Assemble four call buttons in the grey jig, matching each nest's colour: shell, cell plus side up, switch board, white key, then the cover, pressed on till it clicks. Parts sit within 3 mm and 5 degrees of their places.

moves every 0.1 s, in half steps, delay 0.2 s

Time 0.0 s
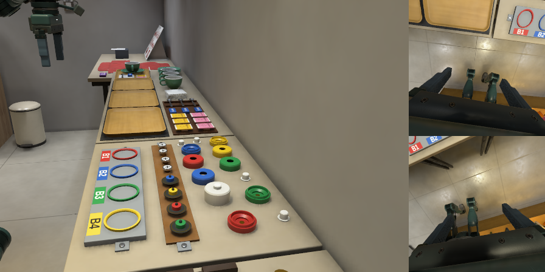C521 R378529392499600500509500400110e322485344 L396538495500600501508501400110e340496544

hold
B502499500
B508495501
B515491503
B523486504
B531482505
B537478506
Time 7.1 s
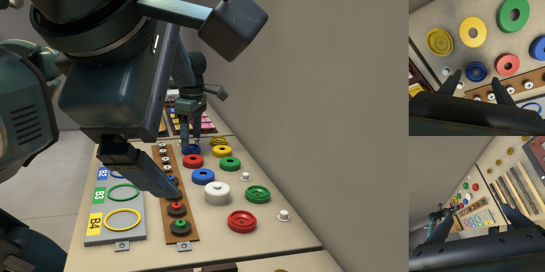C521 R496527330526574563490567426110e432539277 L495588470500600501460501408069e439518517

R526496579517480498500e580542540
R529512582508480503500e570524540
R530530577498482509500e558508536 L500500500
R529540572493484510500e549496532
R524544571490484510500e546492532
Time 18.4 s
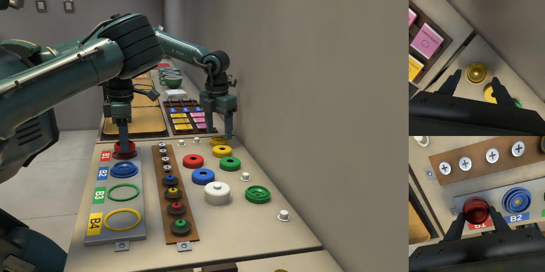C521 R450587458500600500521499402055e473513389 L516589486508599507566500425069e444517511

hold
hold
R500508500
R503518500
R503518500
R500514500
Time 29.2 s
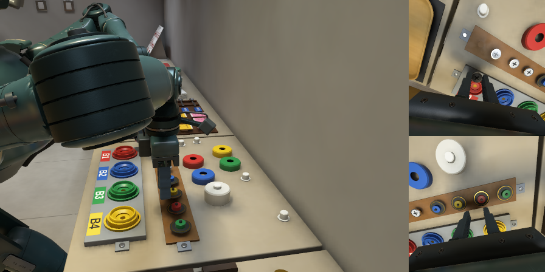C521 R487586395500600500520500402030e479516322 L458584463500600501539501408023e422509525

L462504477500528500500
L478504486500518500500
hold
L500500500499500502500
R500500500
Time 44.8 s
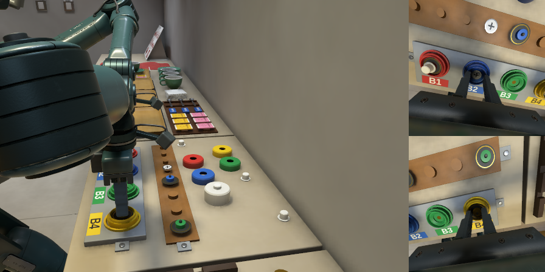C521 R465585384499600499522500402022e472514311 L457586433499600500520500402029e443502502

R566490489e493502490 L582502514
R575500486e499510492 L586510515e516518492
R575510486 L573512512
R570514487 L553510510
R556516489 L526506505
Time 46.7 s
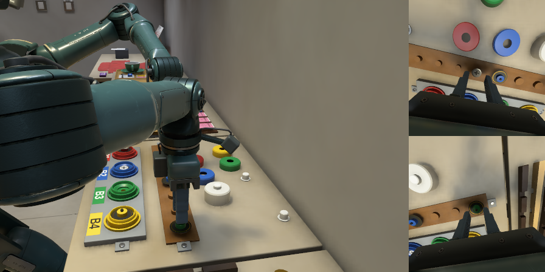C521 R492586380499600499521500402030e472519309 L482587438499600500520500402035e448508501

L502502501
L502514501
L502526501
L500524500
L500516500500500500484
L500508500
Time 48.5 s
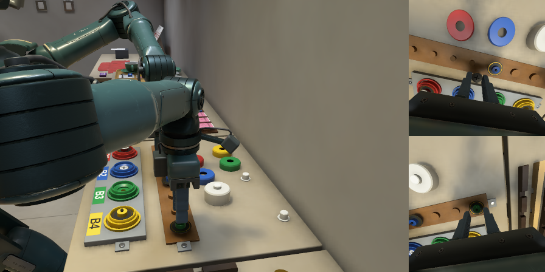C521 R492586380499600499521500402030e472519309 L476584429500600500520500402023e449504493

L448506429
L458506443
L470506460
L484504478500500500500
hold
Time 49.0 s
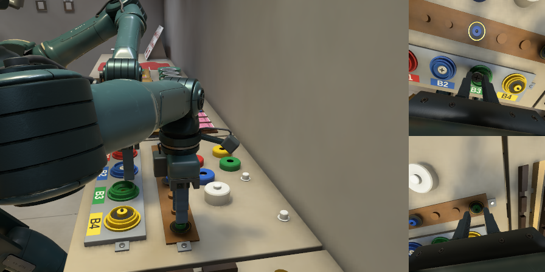C521 R492586380499600499521500402030e472519309 L462584410500600500520500402023e453502479

hold
hold
hold
L500508500
L502514501
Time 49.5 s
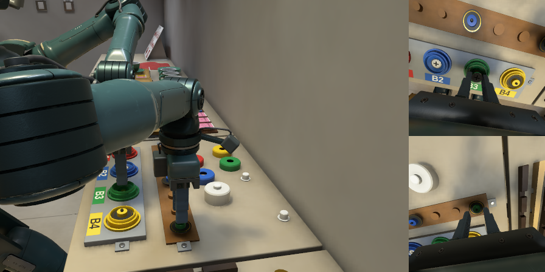C521 R492586380499600499521500402030e472519309 L461585409500600500520500402023e453502478

L502514501
R500502500 L500510500
R500512500 L500506500
R500522500 L500504500500500500510
R502522501 L500502500500500500506
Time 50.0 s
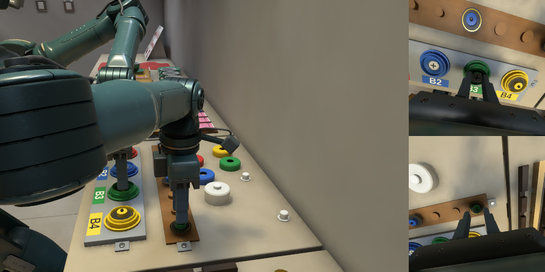C521 R492587380499600499521500402030e473519309 L461588409500600500520500402023e454503478

R502516501500500500484
R500508500 L500498500
L502494501
R500500500 L505488506e492490507
L514484515500500500540
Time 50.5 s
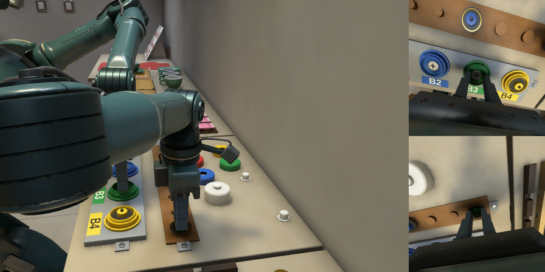C521 R492591380499600499521500402018e473521309 L461588409500600500520500402029e454503478

R500498500 L529486532
R499494502500500500494 L541490548
R491482508e498482506 L552496561
R481470518e500476513 L558500566
R461468538 L561504568498500499500
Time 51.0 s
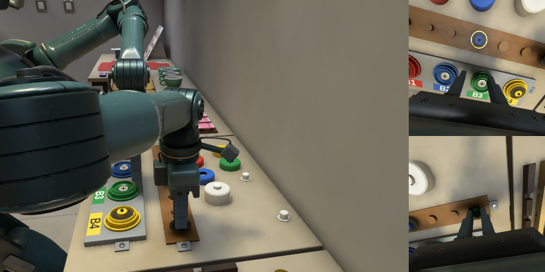C521 R492589381499600500521500402018e473519310 L470584419499600500520501402057e452504488

R442474557 L560506570
R431480568 L560506570e488516539
R426486575 L561508568e490516533
R428492573 L560510567e494520528
R430498570 L556512565e495520524
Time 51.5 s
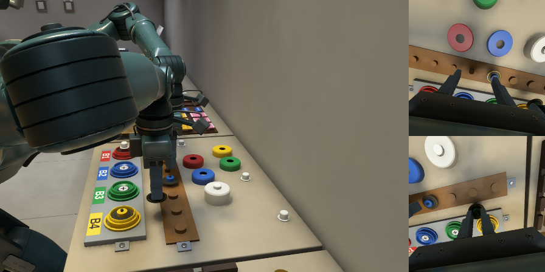C521 R476582396499600499521499402018e478512323 L487586439500600500520500402069e449509500

R442500557 L546510552e497516518
R457502540 L532510537
R478502519 L517506518
R494502505
L500498500
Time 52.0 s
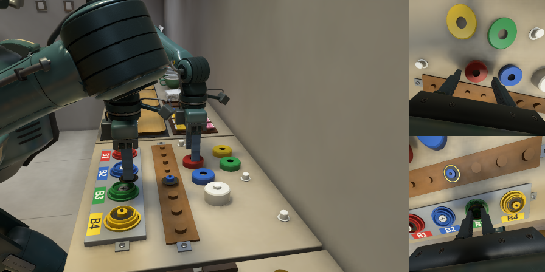C521 R463582409499600499521499402018e481508339 L498589451499600500520500402069e448514504

hold
hold
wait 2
L500514500
R500502500 L500528500
R491512498 L500528500
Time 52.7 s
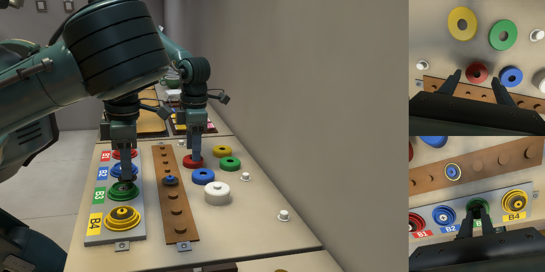C521 R462582409499600499521500402018e481508339 L498589451500600500520500402069e448514504

R482522497 L500520500500500500475
R485522496 L500512500
R496520499
R500512500
R500506500501500498510
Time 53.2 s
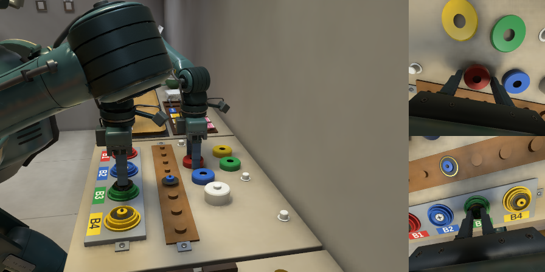C521 R460586409499600499521499402018e482510340 L498595451500600500520500402056e449516504

R501502498501500498504 L500498500
R501500498500498500500 L500492500
R500498500 L494480501
R499494502 L485468504
R502484501 L465462506
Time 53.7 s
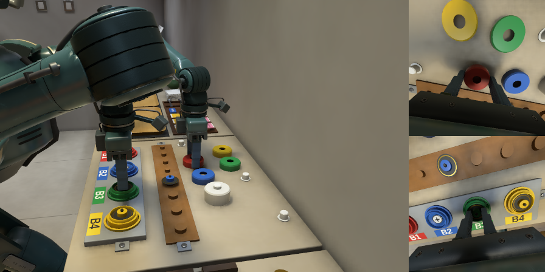C521 R460588408499600500522500402022e482510340 L497593451500600500520500402055e449515505

R506476502500500500508e492484497 L444458511e461470528
R523476512 L429462514e454468535
R542482527 L421468516e450474540
R558492533 L417476518e449484542
R565500536 L417482518e448486539
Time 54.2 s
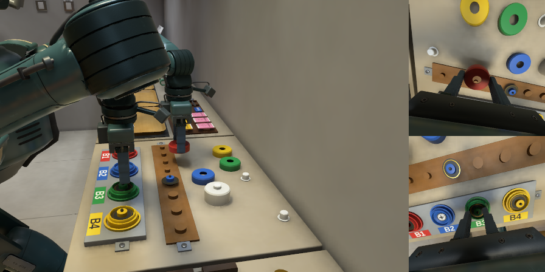C521 R464583411499600500522500402030e481508341 L484583454500600500520500402055e438508513

R567508538 L417486518e448490536
R561514536 L421492516e450496533
R548518529 L436500512e462502527
R536516519 L454504508e474502518
R520510510501502498500 L476502505
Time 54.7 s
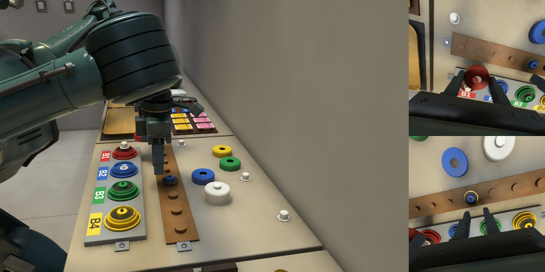C521 R481584421499600499522500402030e484513348 L461579458500600500520500402055e424506523

L493502502
L500500500500502500500
L500500500
hold
hold
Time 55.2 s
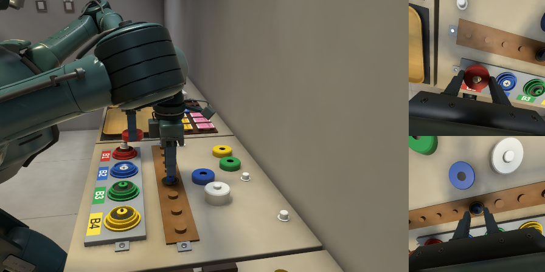C521 R484586422499600500521500402030e484514349 L457579459500600500519500402055e422506524

L485508496
R500502500 L470518493
R498512499 L472524494
R498522499 L481526496
R498522499 L490524497
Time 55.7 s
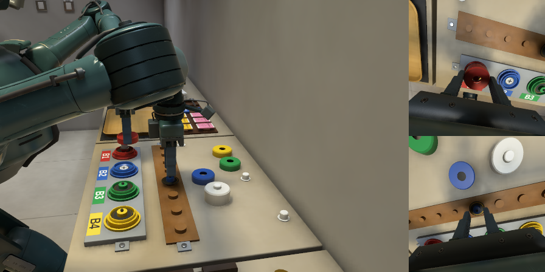C521 R484586422499600500521500402030e484514349 L453582458500600500519500402055e422507524

R499514502500500500484 L497520500
R500508500 L500516500
L500516500
R500500500 L500518500
L500518500
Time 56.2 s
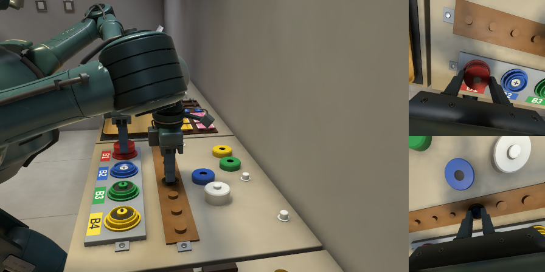C521 R484591422499600500521500402018e485516350 L451588458500600500519500402055e424510524

L500520500
R502502501499500502494
hold
R502500501500500500500
hold
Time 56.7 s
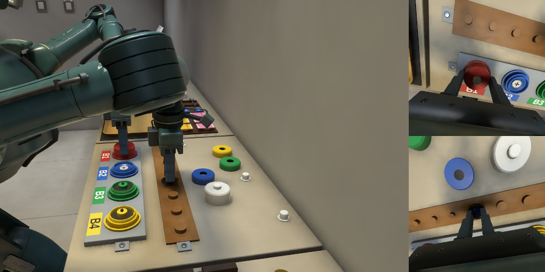C521 R484591422499600499521500402018e485516350 L451588458500600500519500402055e425510524

hold
hold
hold
R504500501
hold
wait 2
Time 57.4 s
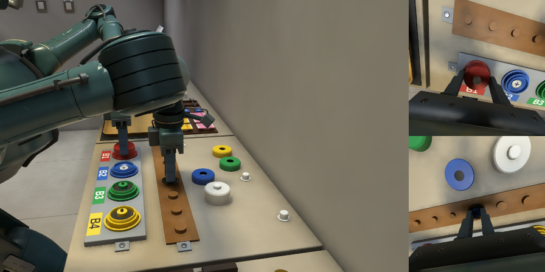C521 R484591422499600500521500402018e485516350 L451588458501600500519500402055e425510524

L500510500
L500502500499500502510e500494497
L500500500499498502508
hold
L500496500
L500492500
L500482500
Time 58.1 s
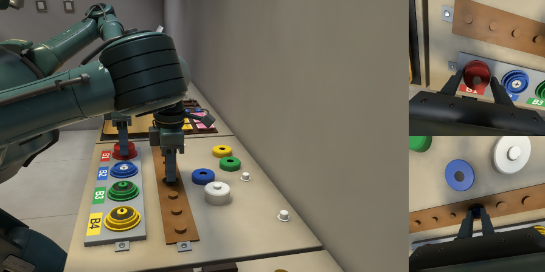C521 R484591422499600500521500402018e485516350 L451588458499600500520500402063e424509524

L503468502500500500465
R500498500 L519456514
R498494499 L538452526
R492480504 L562474541
R480468510 L579500552e504514505
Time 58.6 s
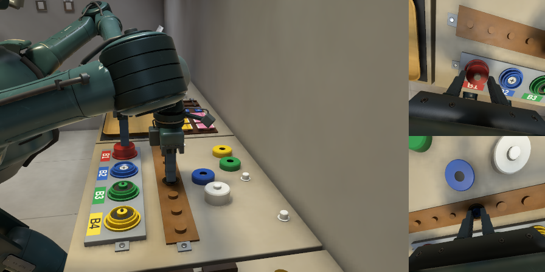C521 R484590422499600500521500402018e485516350 L453581459500600500520500402045e421507525

R454466521 L584520558e512516501
R431472528 L582530557e518520499
R418482536 L581538556501502498500e524524498
R417490538 L577538550e526522495
R429498532 L563534542
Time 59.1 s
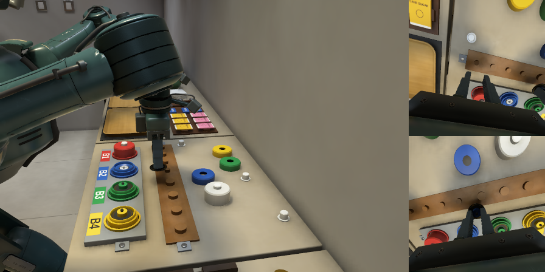C521 R472583427500600499521499402018e482510357 L475583475499600500520500402028e424513526

R449502522 L544524528
R472502511 L524514515
L509504504
hold
hold
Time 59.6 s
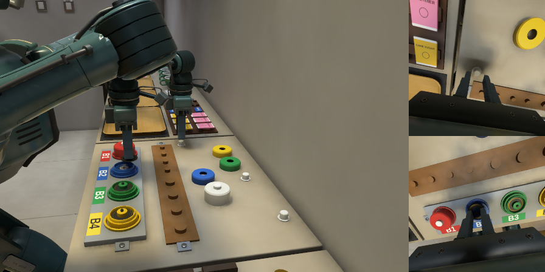C521 R458582434499600499521499402018e480508365 L488589483499600500519500402028e428516525

hold
R488512499
R478524496
R484526495
R494520498 L500502500
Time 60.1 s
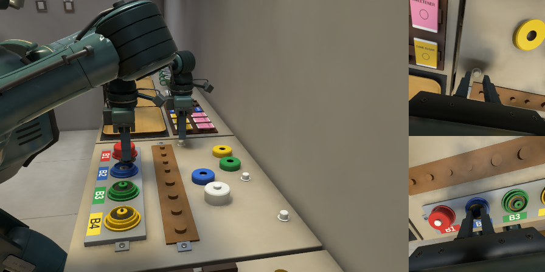C521 R456585433499600499521500402018e481509366 L488589483500600500519501402028e428516525

R500512500 L502512501
R500506500500500500510 L503522502
R500502500500500500504 L502524501
L500520500500500500484
R500498500500498500500
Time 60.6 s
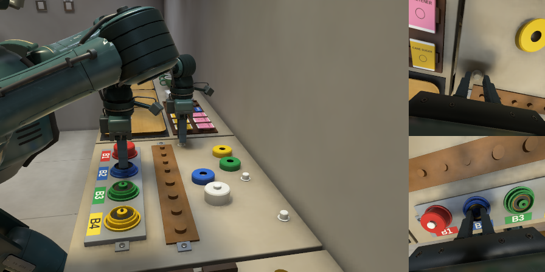C521 R455588433499600500521500402022e481510366 L488593483500600500519501402028e429518525

R500494500 L500504500500498500500
R503482500e495486496
R513470500500500500506 L500500500500500500500
R540468500 L500498500500502500496
R568474499 L501494498
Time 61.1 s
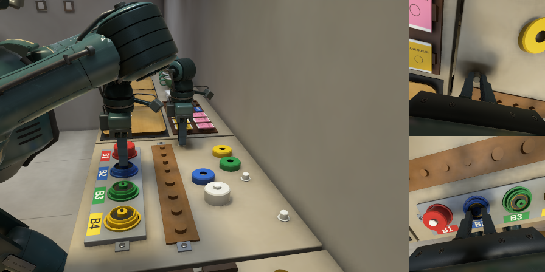C521 R456584433499600499522500402027e480508365 L488594483500600500520501402015e429518525

R590484497500502497500 L498480493
R602494497 L489466484
R607504498e509518484 L475462464
R610510497501500498500e509520492 L462464444
R610512497 L451470428
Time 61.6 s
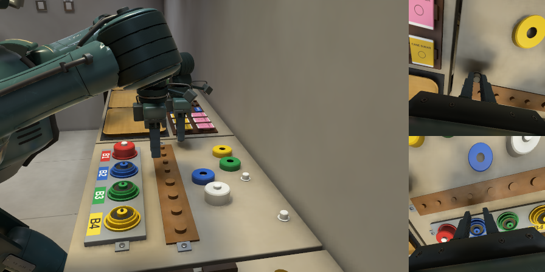C521 R481581432500600499521499402028e483512359 L485588479500600500519500402015e428515525

R607514498500500497500 L447478420e510470477
R607516498 L447484418e517468470
R606518499501500496500 L447488418e522472467
R603520500 L445492416e526474462
R598520499 L446496419
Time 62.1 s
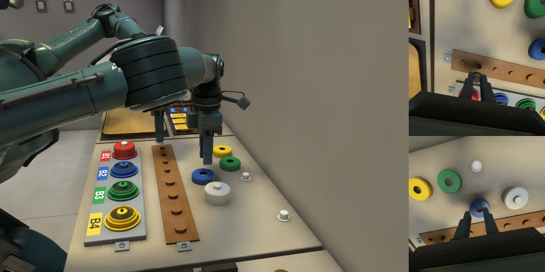C521 R510585432501600500521500402028e485520362 L471582457500600501519501402015e432507518

R580518500 L447498420
R557514500 L450500423
R529508502 L458500439
L468502456
L485502476
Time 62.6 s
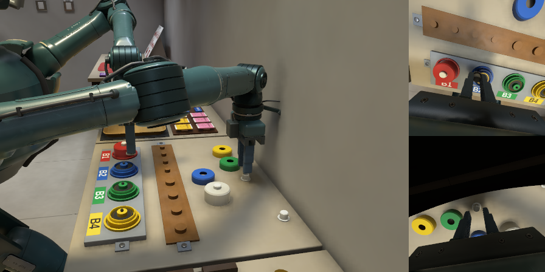C521 R529589431502600500521499402028e486527369 L459581438500600500519500402015e439502507

hold
hold
L500500500502500501500
L500500500
hold
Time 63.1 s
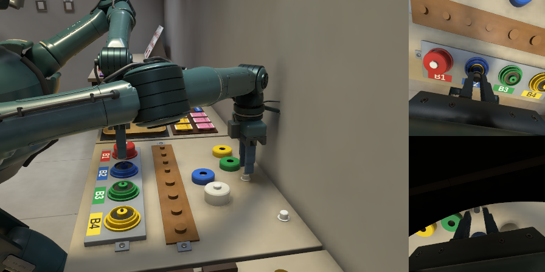C521 R529589432503600500521499402028e486527370 L456581433500600500519500402015e442501502

hold
hold
hold
R498500499
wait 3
R500510500
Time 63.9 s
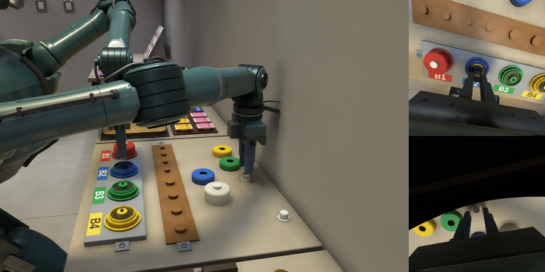C521 R529589432503600500521500402028e486527370 L456581433499600500519501402015e442501502

R500520500
R498524499 L503508500e500496497
R500520500500500500485 L504516501
R500512500 L504518501
L503514500
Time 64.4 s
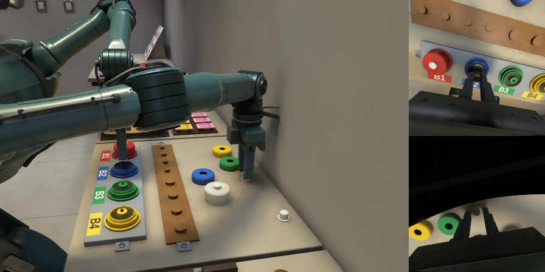C521 R529593431502600500521500402024e486530370 L456583433499600501519501402015e442501502

L500508500
L500504500500500500510
R500498500500500500495 L500502500500498500506
R500494500
R495480496 L500498500
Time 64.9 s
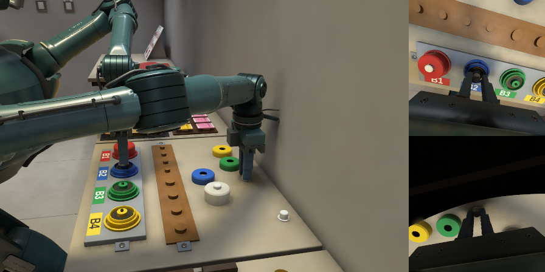C521 R529594432502600500521500402016e486530369 L457585433499600500520501402021e443502501

R487466490 L502492501
R468458476 L503482502
R447458460 L510474507500500500540
R434464451e496454422 L532476517500500500540
R425474446e492458421 L557482530500500500540
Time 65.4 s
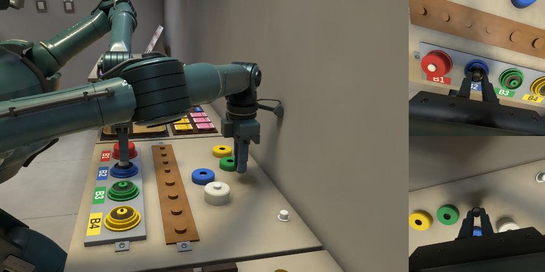C521 R522585426503600500521500402015e486522359 L458582434499600500520501402025e441501503

R422484444e489468422 L575492544500500500535
R422488441e486476425 L584500548
R422490441e482480427 L588506549
R420492443e480484433 L588510549498500499500
R419496442e478486436 L588512549
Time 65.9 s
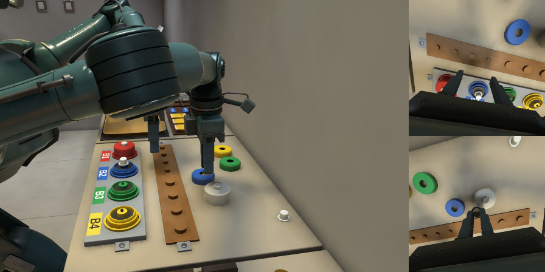C521 R501580411503600500521500402015e483513338 L478580446499600501520501402069e441506508

R419498442e475490436 L588514549
R422502441e474494441 L587516548
R422504441e473496442 L587518548
R420504443e472498444 L585520546
R425506446e473502450 L580520543501502498500
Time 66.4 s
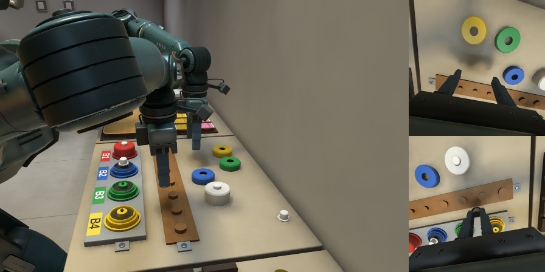C521 R479579395503600500521500402015e476511320 L502584460499600500520500402069e446514507

R440508457e479504462 L565518534
R458510469e485504474 L546516525
R479506484 L525508514
R494502495 L508502503
hold
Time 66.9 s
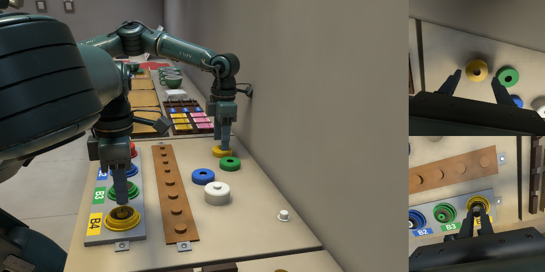C521 R465581384503600500521500402015e470511311 L517589468499600500519500402069e452520502

hold
hold
hold
R500510500 L501516498
R501518498 L501528498
R501518498 L501530498
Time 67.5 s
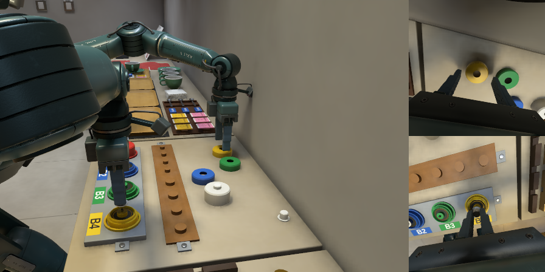C521 R465581384503600500521500402015e471511311 L517589468499600501519501402069e452520502

R500512500 L500522500498500499475
R500508500 L500512500
R500504500500500500510 L500502500500498500500
R500502500500500500506
hold
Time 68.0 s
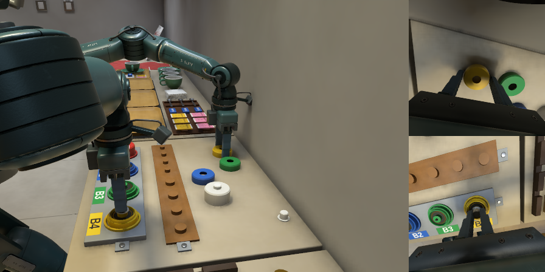C521 R465585384503600500521500402015e472513311 L518595468500600500520500402056e453523502

R500498500500498500500 L502498501500502500500
R500492500 L500494500
R503482500 L496480492
R512474501500500500507 L490464483
R536476505500500497500 L478458463
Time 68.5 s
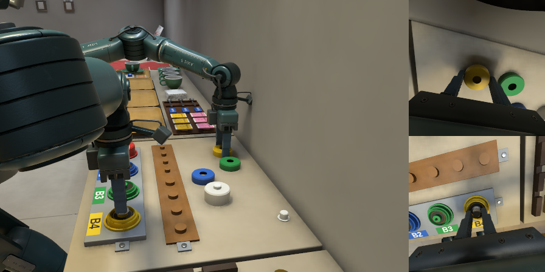C521 R465584384502600500522500402021e471513311 L517594468500600500519500402055e452522502

R562484507502502494500 L464460441
R584492508502500491500e503502502 L458466423e497464480
R594498508502500491500e507504508 L452474417e502466474
R597504508502500491500e512508511 L451482416e504474471
R596508509502500491500e515510516 L452486414e508478466
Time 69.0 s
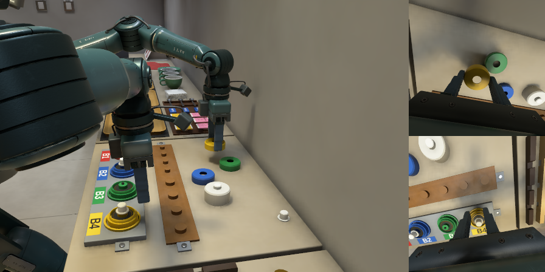C521 R478580385506600501522500402028e471513311 L511584455500600500519500402055e451515500

R597510510502500491500e517510520 L450490413
R600510510502500491500e519512524 L450492413
R597512510503500490500e519514524 L452492411
R596514509503500490500e520514527 L452494411
R597516510502500491500e520514533 L449496412502500501500
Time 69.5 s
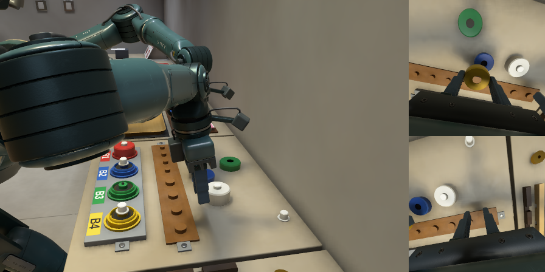C521 R505581388513599502521500402028e475516316 L497580431500600500519500402055e453509490

R597516510502500491500 L450498413
R594518511502500491500 L450498413
R588518509500500493500 L450498413
R571518508501500496500 L452500414
R551514506 L456502419
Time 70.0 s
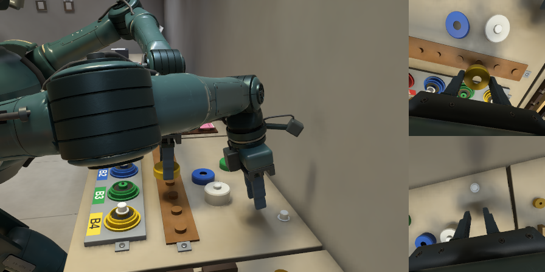C521 R534586391521598504521499402028e483522328 L482579404500600501519501402055e456505470

R528508503 L465502434
L473502452e497496458
L486502475e496494479
hold
L500500500
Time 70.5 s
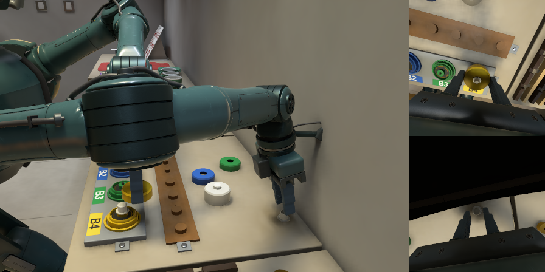C521 R543589392522597504521499402028e484524332 L472579386500600501519501402055e456504456

hold
hold
hold
L484508498
L471516496
L474522495
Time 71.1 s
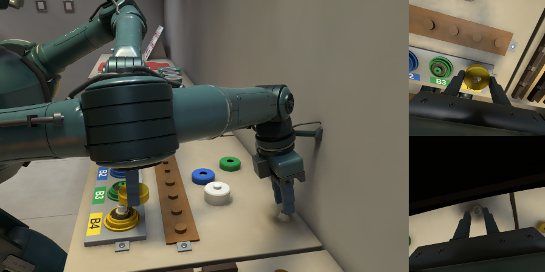C521 R543589392523597504521499402028e484524331 L472580385500600500520500402055e456504456

L482526497
L491524498
L497520500
L500518500
L500516500
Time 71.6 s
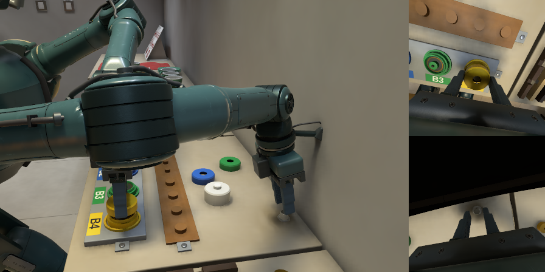C521 R543589392523597504521499402028e484524331 L466586384500600500519500402055e456506455

L500518500
L500518500
L499520502
hold
hold
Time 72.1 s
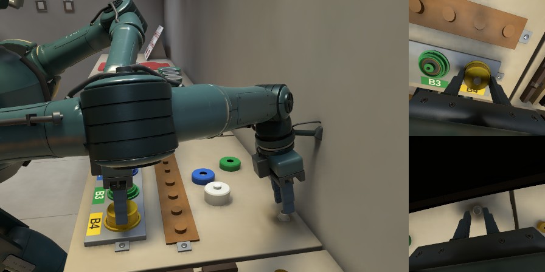C521 R543589392523597504521499402028e484524332 L466589384500600500520500402055e457507454

L500508500
L500502500502500501510
L500500500502500501508
L500500500500498500500
L500496500
